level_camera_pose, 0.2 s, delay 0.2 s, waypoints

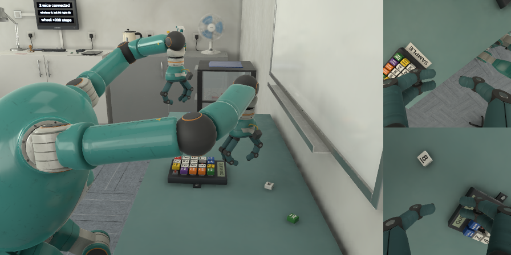R 153 456 929, 0 100 0, -89 0 -46, 41, tips 0 -29 130, 12 29 131, -12 29 131. L -57 362 1255, 0 100 0, -74 1 -67, 39, tips 0 29 130, 12 -27 131, -12 -27 131. Base. Camera 512, 0 35 94, 100 0 0
R538614482500600500411500454041t500500500i500500500m500500500 L486591564500600500426501433039t500500500i500500500m500500500 B500500500

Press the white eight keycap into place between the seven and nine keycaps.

R557619469500600500403500475039i500498500 L486591564501600500425501433038 B500499500
